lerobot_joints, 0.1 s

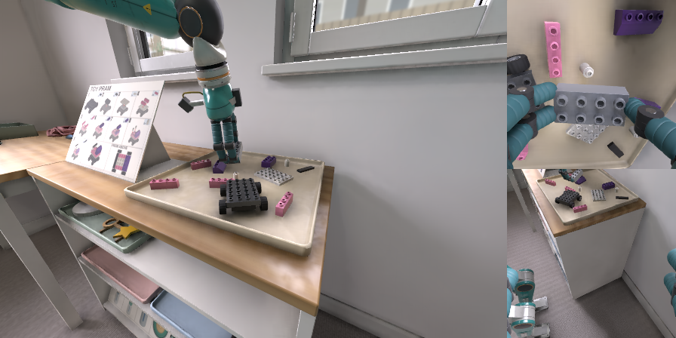R joints 17 68 44 118 128 -89 49, 364 -303 294, 22 82 -52, 97 -23 5, 126, tips 0 -75 146, 12 74 147, -12 74 147. L joints 91 99 -76 131 -110 68 96, 457 345 104, 35 11 -93, 77 54 35, 57, tips 0 37 145, 12 -38 147, -12 -38 147. Torso joints 406. Base. Head 38 22. Camera 172 57 211, 73 57 -37, 62 -79 0
{"right_j1.pos": 16.5, "right_j2.pos": 68.3, "right_j3.pos": 44.3, "right_j4.pos": 118.3, "right_j5.pos": 127.8, "right_j6.pos": -88.6, "right_j7.pos": 48.8, "right_grip.pos": 100, "right_thumb_x.pos": 0.0, "right_thumb_y.pos": -74.9, "right_thumb_z.pos": 145.6, "right_index_x.pos": 11.5, "right_index_y.pos": 73.6, "right_index_z.pos": 146.7, "right_middle_x.pos": -11.5, "right_middle_y.pos": 73.6, "right_middle_z.pos": 146.7, "left_j1.pos": 90.6, "left_j2.pos": 99.2, "left_j3.pos": -75.5, "left_j4.pos": 131.5, "left_j5.pos": -110.0, "left_j6.pos": 67.8, "left_j7.pos": 95.7, "left_grip.pos": 45, "left_thumb_x.pos": 0.0, "left_thumb_y.pos": 36.6, "left_thumb_z.pos": 145.0, "left_index_x.pos": 11.5, "left_index_y.pos": -37.6, "left_index_z.pos": 146.6, "left_middle_x.pos": -11.5, "left_middle_y.pos": -37.8, "left_middle_z.pos": 146.7, "t1.pos": 405.7, "forward.pos": 0.0, "left.pos": 0.0, "turn_left.pos": 0.0, "pan.pos": 38.1, "tilt.pos": 22.0}

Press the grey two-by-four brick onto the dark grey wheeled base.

{"right_j1.pos": 16.6, "right_j2.pos": 68.4, "right_j3.pos": 44.3, "right_j4.pos": 118.4, "right_j5.pos": 127.8, "right_j6.pos": -88.5, "right_j7.pos": 48.9, "right_grip.pos": 100, "right_thumb_x.pos": 0.0, "right_thumb_y.pos": -74.9, "right_thumb_z.pos": 145.6, "right_index_x.pos": 11.5, "right_index_y.pos": 73.6, "right_index_z.pos": 146.8, "right_middle_x.pos": -11.5, "right_middle_y.pos": 73.6, "right_middle_z.pos": 146.8, "left_j1.pos": 95.2, "left_j2.pos": 93.6, "left_j3.pos": -75.8, "left_j4.pos": 129.5, "left_j5.pos": -94.4, "left_j6.pos": 74.1, "left_j7.pos": 103.5, "left_grip.pos": 34, "left_thumb_x.pos": 0.0, "left_thumb_y.pos": 5.7, "left_thumb_z.pos": 136.0, "left_index_x.pos": 11.5, "left_index_y.pos": -11.0, "left_index_z.pos": 140.6, "left_middle_x.pos": -11.5, "left_middle_y.pos": -12.1, "left_middle_z.pos": 140.8, "t1.pos": 405.3, "forward.pos": -0.1, "left.pos": 0.1, "turn_left.pos": 0.0, "pan.pos": 38.0, "tilt.pos": 22.0}
